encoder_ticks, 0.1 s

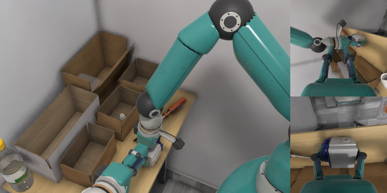R joints -9 43 116 -41 31 50, 446 -129 20, 0 0 -100, 6 100 0, 71. L joints 1 34 121 67 56 -58, 421 -10 196, -4 -94 -35, 2 35 -94, 29. Torso joints 473. Camera 239 325 823, 30 -61 -74, -90 -43 -1
1944,2536,3364,1584,2406,2613,71,2056,2429,3421,2806,2685,1393,29,473

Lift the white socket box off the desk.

1938,2519,3366,1602,2418,2598,31,2056,2429,3421,2806,2686,1392,29,473
